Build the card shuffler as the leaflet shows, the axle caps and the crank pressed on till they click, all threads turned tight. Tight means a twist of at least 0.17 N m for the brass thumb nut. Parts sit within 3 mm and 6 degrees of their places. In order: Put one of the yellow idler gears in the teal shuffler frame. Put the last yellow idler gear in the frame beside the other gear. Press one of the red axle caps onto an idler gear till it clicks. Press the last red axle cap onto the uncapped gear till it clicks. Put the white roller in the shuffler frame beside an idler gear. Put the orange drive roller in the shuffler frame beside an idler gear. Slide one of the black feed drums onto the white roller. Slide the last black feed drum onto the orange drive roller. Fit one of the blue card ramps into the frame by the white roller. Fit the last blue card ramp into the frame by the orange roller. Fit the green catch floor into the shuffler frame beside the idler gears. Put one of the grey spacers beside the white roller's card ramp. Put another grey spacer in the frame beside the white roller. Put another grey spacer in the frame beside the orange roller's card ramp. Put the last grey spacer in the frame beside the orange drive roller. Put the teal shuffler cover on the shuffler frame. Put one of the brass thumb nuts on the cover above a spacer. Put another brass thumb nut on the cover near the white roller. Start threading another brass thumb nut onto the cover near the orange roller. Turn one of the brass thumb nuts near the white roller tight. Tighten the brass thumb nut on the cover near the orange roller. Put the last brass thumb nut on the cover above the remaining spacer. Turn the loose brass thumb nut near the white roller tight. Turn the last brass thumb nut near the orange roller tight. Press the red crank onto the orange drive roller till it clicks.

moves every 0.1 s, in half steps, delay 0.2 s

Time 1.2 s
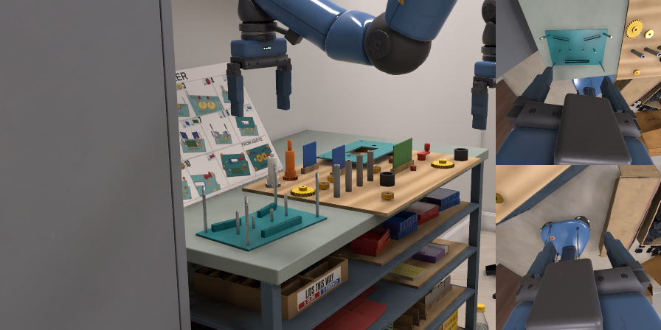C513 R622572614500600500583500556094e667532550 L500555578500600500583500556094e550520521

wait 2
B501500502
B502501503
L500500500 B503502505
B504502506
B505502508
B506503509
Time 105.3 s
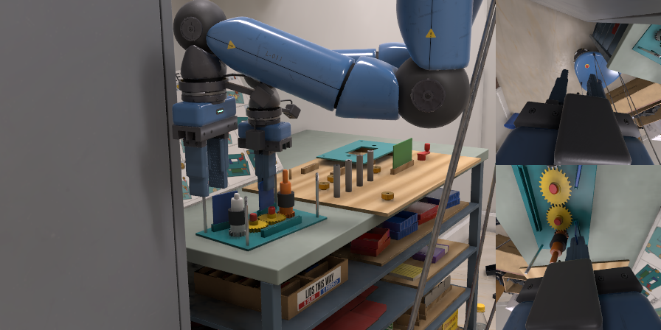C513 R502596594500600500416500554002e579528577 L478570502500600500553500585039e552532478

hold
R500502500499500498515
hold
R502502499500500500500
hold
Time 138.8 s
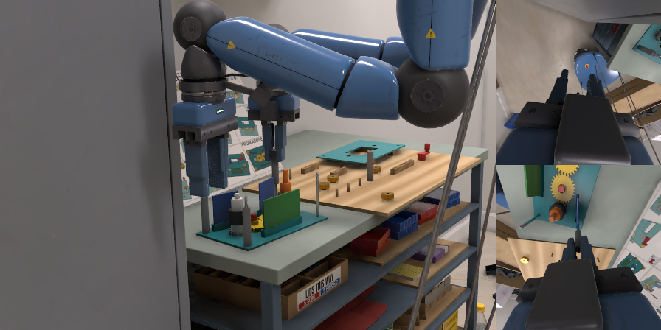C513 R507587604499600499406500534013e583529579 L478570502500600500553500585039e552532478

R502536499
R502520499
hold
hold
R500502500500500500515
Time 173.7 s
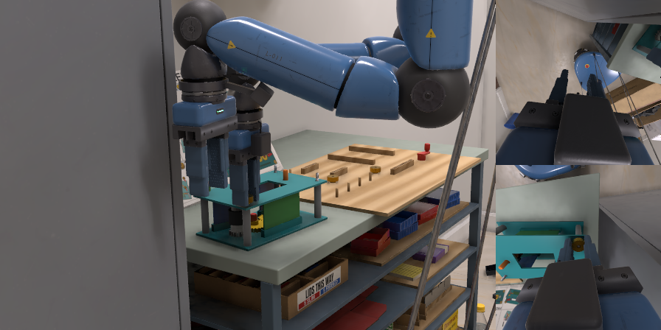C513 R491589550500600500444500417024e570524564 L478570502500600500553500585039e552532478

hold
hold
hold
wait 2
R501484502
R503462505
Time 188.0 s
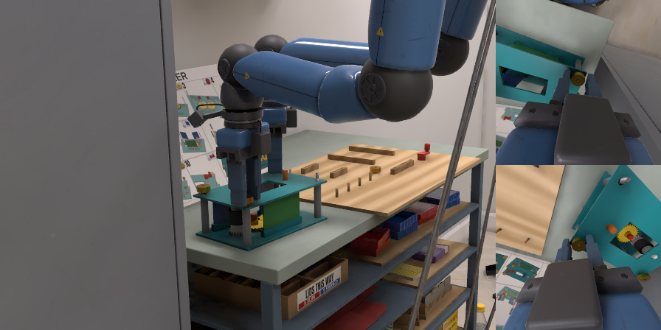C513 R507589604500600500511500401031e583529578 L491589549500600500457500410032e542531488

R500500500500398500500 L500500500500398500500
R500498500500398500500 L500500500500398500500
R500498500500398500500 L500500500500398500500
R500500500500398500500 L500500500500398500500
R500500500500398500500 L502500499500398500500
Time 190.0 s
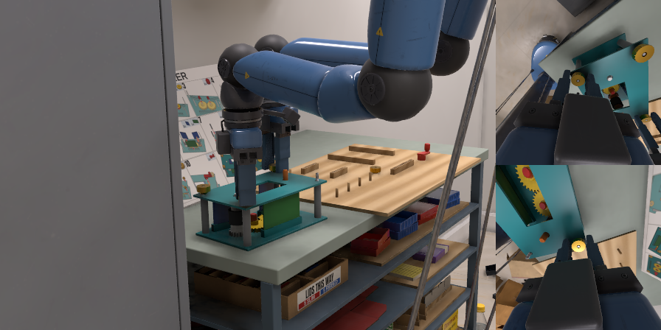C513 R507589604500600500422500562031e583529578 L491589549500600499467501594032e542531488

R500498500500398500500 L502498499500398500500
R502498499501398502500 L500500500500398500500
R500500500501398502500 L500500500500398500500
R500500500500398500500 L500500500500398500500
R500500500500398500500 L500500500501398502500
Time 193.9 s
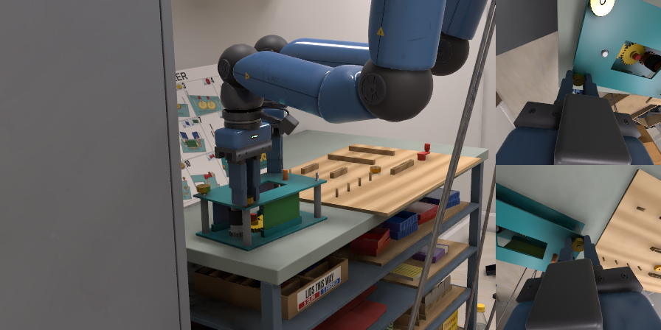C513 R507589604500600500534500594022e583529578 L491589549500600500579500561022e542531488

R500500500500602500500 L500500500500602500500
R500500500501604502500 L500500500500602500500
R500500500501602502500 L500500500500602500500
R500500500500602500500 L500500500500602500500
R500500500498602501500 L500500500500602500500
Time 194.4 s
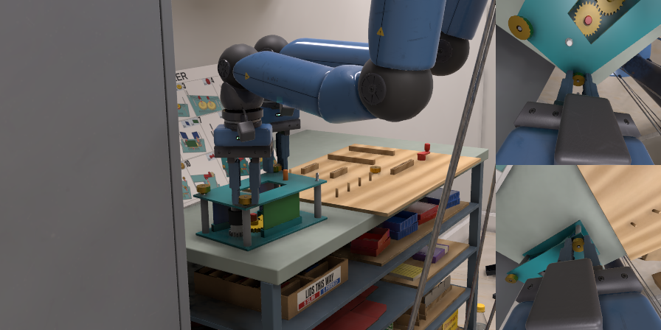C513 R507589604500600500597500523022e583529578 L491589549500600500595500468022e542531488

R500500500498602501500 L500500500500602500500
R500500500500602500500 L500500500500602500500
R500500500500602500500 L500500500500602500500
R500500500500602500500 L500500500500602500500
R500500500500602500500 L500500500500602500500
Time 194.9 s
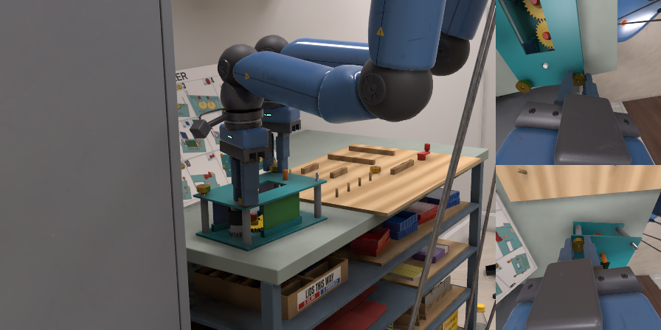C513 R507589604500600500573500432022e583529578 L491589549500600500526500403022e542531488

R500500500500604500500 L500500500500602500500
R500500500500596500500 L500500500500596500500
R498500501500558500500 L500500500500560500500
R498500501500520500500
hold
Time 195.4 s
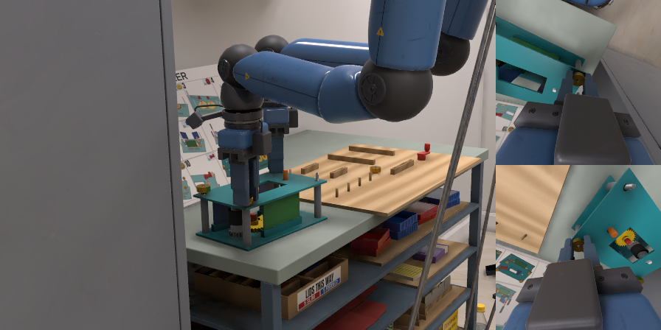C513 R507589604500600500490500400022e583529578 L491589549500600500439500421022e542531488

hold
hold
R500500500
hold
L500502500
hold
hold
R500500500500500500510 L500502500500500500510
R500500500500500500509 L500502500500500500509
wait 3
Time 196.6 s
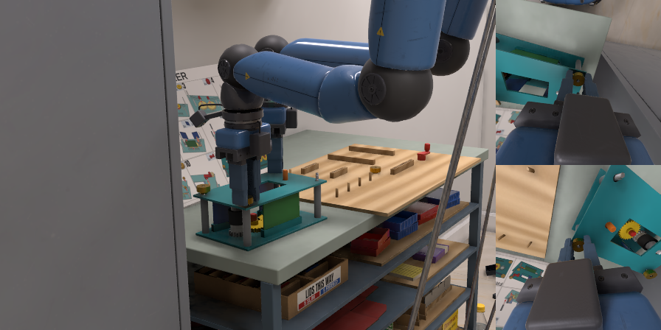C513 R507589604500600500487500401022e583529578 L492589549500600500436500423028e542531488

hold
R500500500500476500500 L500498500500476500500
R500500500500434500500 L500498500500436500500
R500498500500406500500 L500500500500408500500
R500498500500400500500 L500500500500398500500
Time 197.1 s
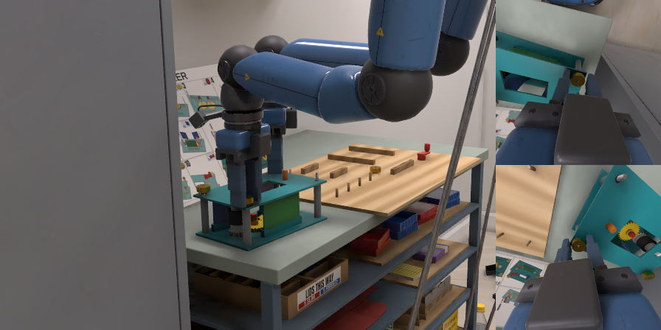C513 R507590604500600500501500400031e583529578 L491589549500600500448500414031e542531488

R500500500500398500500 L500500500500398500500
R500500500500398500500 L500500500500398500500
R502500499500398500500 L500500500500398500500
R502500499500398500500 L500498500500398500500
R500500500500398500500 L500498500498398501500
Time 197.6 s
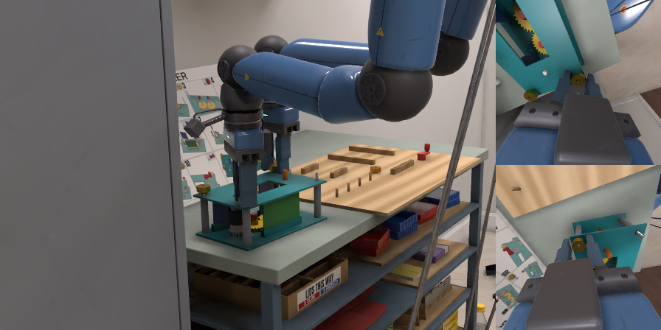C513 R507589604500600500583500445031e583529578 L491589549500600500541500409031e542531488

R500498500500398500500 L500500500498398501500
R500498500500398500500 L500500500500398500500
R500500500500398500500 L500500500500398500500
R500500500500398500500 L502500499500398500500
R500500500500398500500 L502498499500398500500
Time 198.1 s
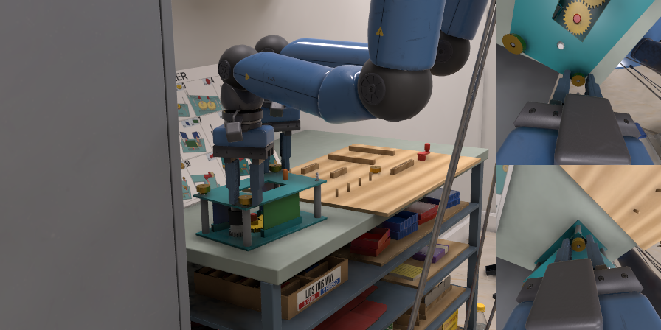C513 R507589604500600500588500548031e583529578 L491589549500600500600500494031e542531488

R500500500500398500500 L500498500500398500500
R500500500500398500500 L500500500500398500500
R500498500500398500500 L500500500500398500500
R500498500502398499500 L500500500500398500500
R500500500502398499500 L500500500501398502500
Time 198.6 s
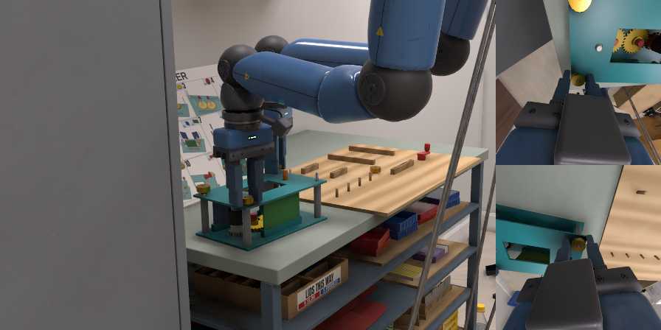C513 R507589604500600500509500600031e583529578 L491589549500600500560500580031e542531488

R502500499500398500500 L500500500501398502500
R500498500500398500500 L500498500500398500500
R500500500500398500500 L500498500500398500500
R500500500500398500500 L500500500500398500500
R500500500500398500500 L500500500500398500500
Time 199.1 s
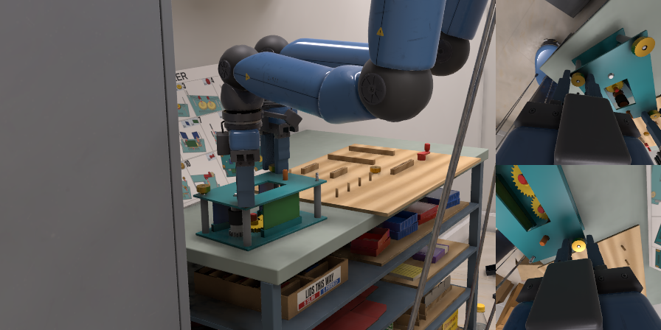C513 R507589604500600500429500570031e583529578 L491589549500600500477500597031e542531488

R500500500500398500500 L500500500500398500500
R500500500500398500500 L502500499500398500500
R502498499500398500500 L502500499501398502500
R502498499500398500500 L500500500501398502500
R500500500501398502500 L500498500500398500500
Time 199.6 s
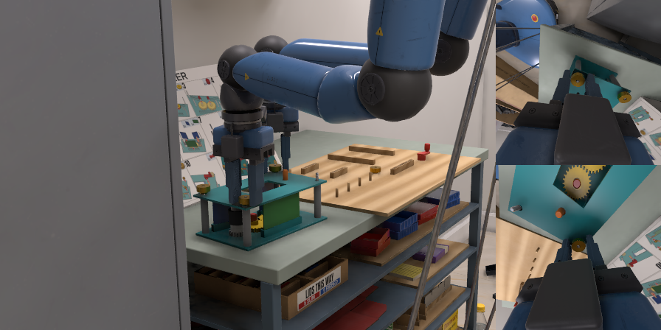C513 R507589604500600500405500470031e583529578 L491589549500600500403500525031e542531488

R500500500501398502500 L500498500500398500500
R500500500500422500500 L500500500500422500500
R500500500500462500500 L500500500500464500500
hold
hold
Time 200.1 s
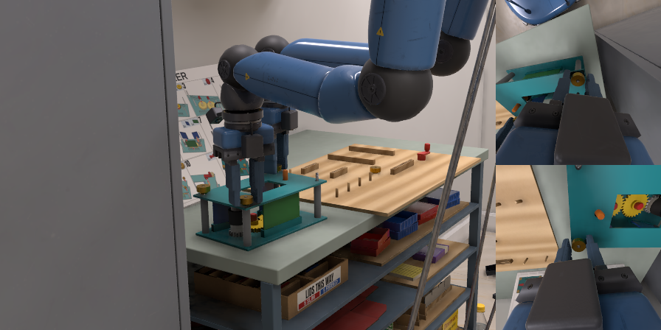C513 R507590604500600500450500413031e583529578 L491589549500600500412500453031e542531488

R500498500500502500469 L500500500500500500469
hold
hold
hold
hold
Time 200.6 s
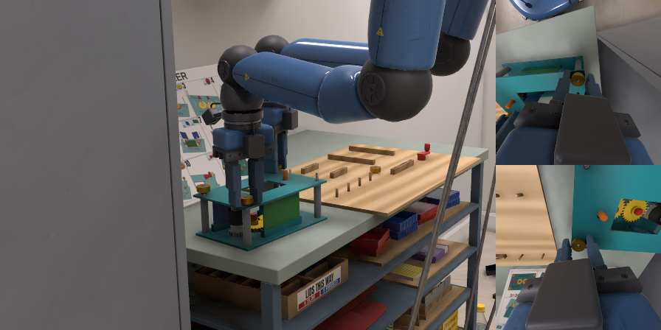C513 R507589604499600500451500413031e583529578 L491589549500600500412500452031e542531488

hold
hold
hold
hold
R502502499
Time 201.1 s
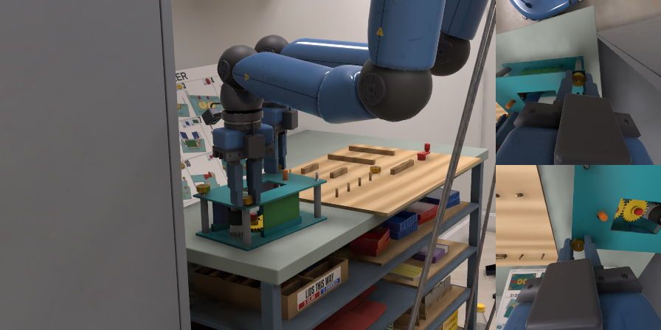C513 R507589604499600500451500413024e583529578 L491589549500600500412500452024e542531488

R502502499500506500500 L502500499500508500500
R502502499500544500500 L500500500500544500500
R502502499500584500500 L500500500500582500500
R500502500500600500500 L500500500500600500500
R500502500500602500500 L500500500500602500500
R500502500500602500500 L500500500500602500500
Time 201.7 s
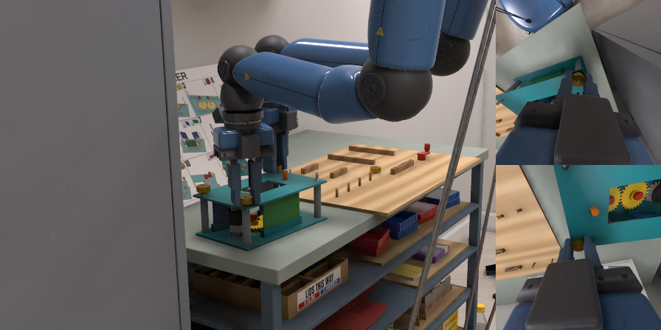C513 R507589604500600500419500441024e583529578 L491589549500600500400500493024e542531488

R500502500498602501500 L500500500500602500500
R500502500498602501500 L500500500500602500500
R500502500500604500500 L500500500500602500500
R500502500500604500500 L500500500500602500500
R500502500500602500500 L500500500500602500500
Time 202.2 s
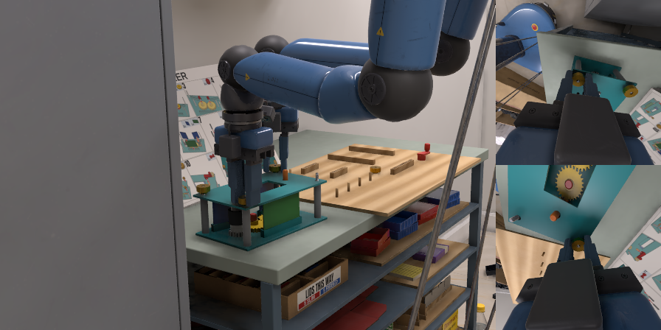C513 R507589604500600500406500534024e583529578 L491589549500600500439500579024e542531488

R500502500500602500500 L500500500500602500500
R500502500498604501500 L500500500500602500500
R500502500498604501500 L500500500500602500500
R500502500500602500500 L500500500500602500500
R500502500500602500500 L500500500500602500500
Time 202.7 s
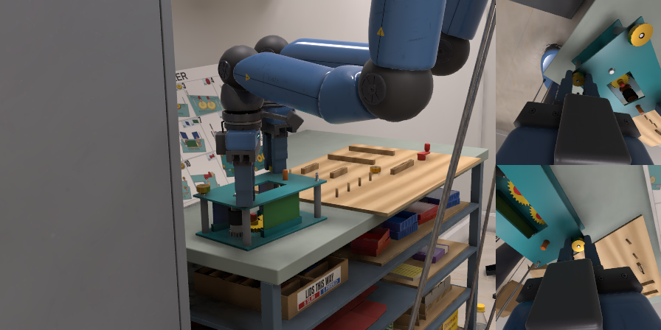C513 R507589604500600500476500597024e583529578 L491589549500600500532500595024e542531488

R500502500500604500500 L500500500500602500500
R500502500500604500500 L500500500500602500500
R500502500500602500500 L500500500500602500500
R500502500500602500500 L500500500500602500500
R500502500500604500500 L500500500500602500500
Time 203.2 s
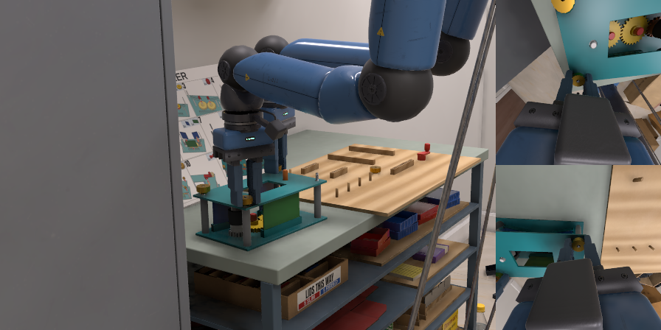C513 R507589604500600500568500574024e583529578 L491589549500600500597500526024e542531488

R500502500500604500500 L500500500500602500500
R500502500500602500500 L500500500500602500500
R500502500500602500500 L500500500500604500500
R501500502500604500500 L500500500500602500500
R501500502500604500500 L500500500500602500500
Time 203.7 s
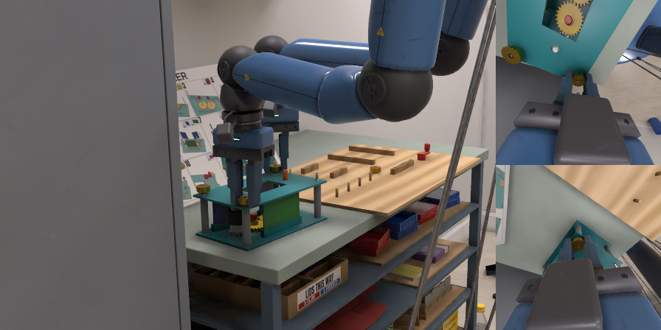C513 R507590604500600500599500485024e583529578 L491590549500600500575500434024e542531488

R500500500501602502500 L500500500500602500500
R500500500501602502500 L500500500500602500500
R500500500500602500500 L500500500500602500500
R500500500500602500500 L500500500500602500500
R500500500500596500500 L500500500500596500500
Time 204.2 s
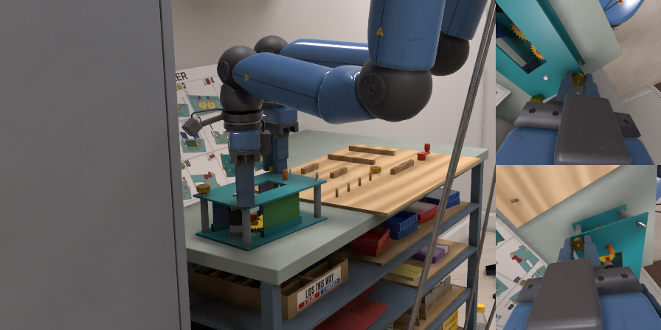C513 R507590604500600500542500409024e583529578 L491590549500600500486500401024e542531488

R500500500500560500500 L500500500500560500500
hold
hold
hold
R500500500501500502510 L502500499500500500510
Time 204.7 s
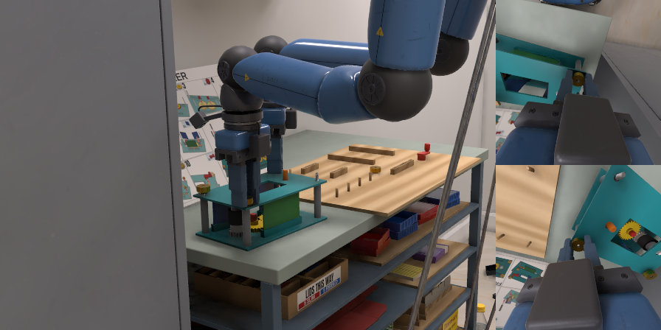C513 R507590604500600500487500401024e583528578 L491590549500600500436500423024e542531488

R500500500501500502507 L502500499500500500507
R500500500500500500500
hold
hold
hold
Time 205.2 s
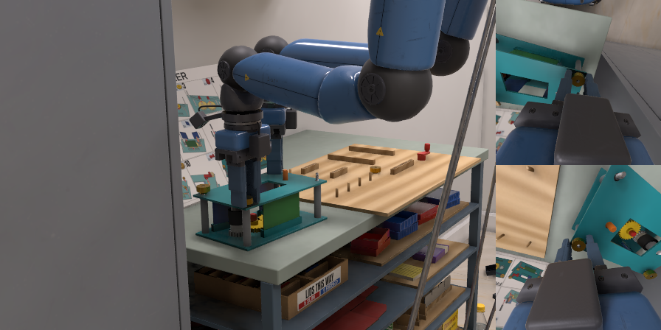C513 R507590604500600500487500401031e583529578 L491590549500600500436500423031e542531488

R502500499500478500500 L498498501500478500500
R502500499500440500500 L498498501500440500500
R500500500500414500500 L500500500500414500500
R500500500500406500500 L502500499500406500500
R500498500500404500500 L500500500500404500500
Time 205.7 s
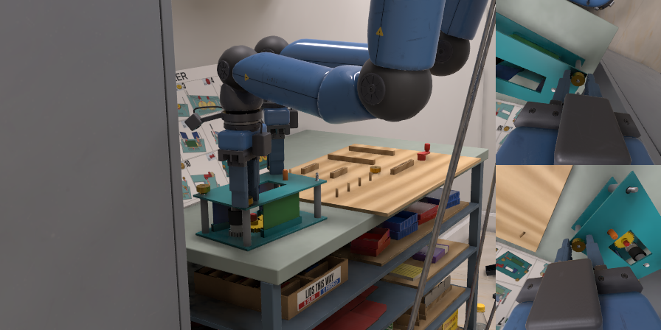C513 R507590604500600500526500403031e583529578 L491590549500600500471500404031e542531488

R500498500500404500500 L500498500500404500500
R500500500500406500500 L500498500498406501500
R500500500500406500500 L500500500498406501500
R500500500500406500500 L500500500500406500500
R500500500500406500500 L500500500500404500500
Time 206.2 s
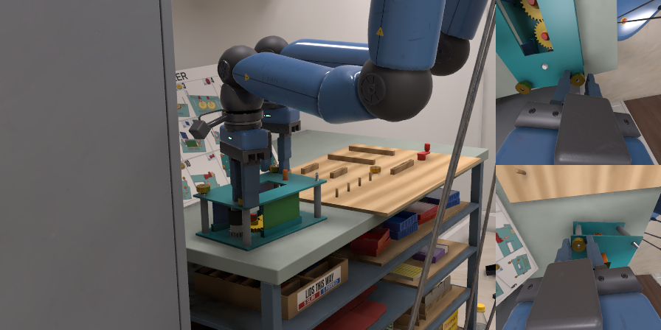C513 R507590604500600500593500462031e583529578 L491589549500600500558500419031e542531488

R500500500500406500500 L500500500500404500500
R500498500500406500500 L500500500500406500500
R500498500500404500500 L502500499500406500500
R500500500500404500500 L502498499500406500500
R503500500500406500500 L500498500500406500500
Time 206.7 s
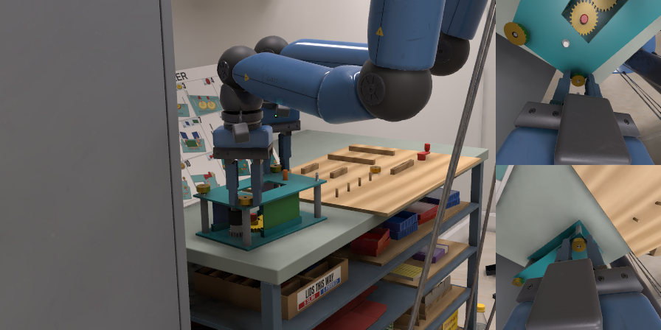C513 R507590604500600500586500550031e583529578 L491590549500600500600500496031e542531488

R503500500500406500500 L500500500500404500500
R500500500500428500500 L500500500500426500500
R500500500502466499500 L500500500500466500500
R500498500
R500498500500500500500
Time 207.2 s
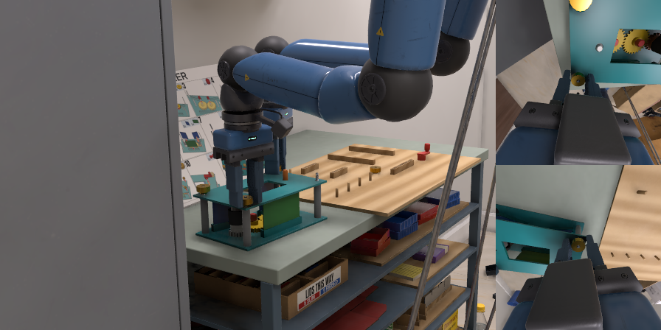C513 R507590604500600500534500594031e583529578 L491590549500600500579500562031e542531488

hold
R500500500500500500469 L500498500500500500469
hold
hold
hold
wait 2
